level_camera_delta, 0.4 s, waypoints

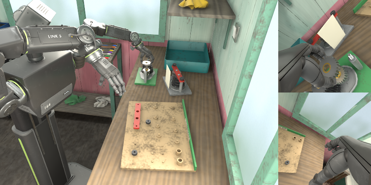R -100 466 700, 0 100 0, 89 0 -46, 81, tips 13 -10 103, 18 89 104, 3 90 105, -11 90 102, -24 88 86. L 55 743 1423, 0 100 -1, -99 0 15, 49, tips 13 -8 105, 21 -69 105, 6 -69 105, -9 -36 47, -18 -35 43. Base. Camera 883, 0 57 82, 100 0 0

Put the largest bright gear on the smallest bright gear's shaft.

R500500500 L499505505501500500485t503472495i498515498m500512497r500500500l501501501 B500500500
